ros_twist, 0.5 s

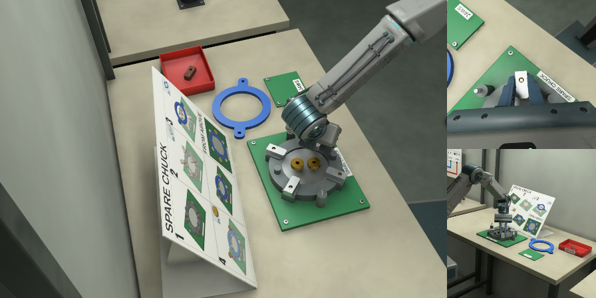R 549 -1 59, -30 -46 -84, -83 56 0, 19. Base. Camera 781 741 938, 0 -64 -77, -100 8 -6

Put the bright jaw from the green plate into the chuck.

twist: {linear: {x: 0.000, y: 0.000, z: 0.000}, angular: {x: 0.00, y: 0.00, z: 0.00}}
gripper: {position: 0.034}
cmd_vel: {linear: {x: 0.000, y: 0.000}, angular: {z: 0.000}}
